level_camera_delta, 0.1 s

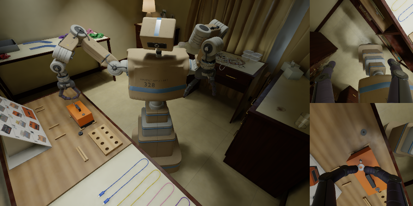R -518 614 766, 0 100 0, 97 0 26, 11, tips 0 -15 130, 0 12 130. L 237 443 617, 0 100 0, -100 0 -9, 126, tips 0 75 146, 0 -74 147. Base. Camera 1556, 1 64 77, 100 -2 0

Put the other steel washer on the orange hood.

R500515500500500500489t500502499i500497498 L500500500500500500500 B500500500
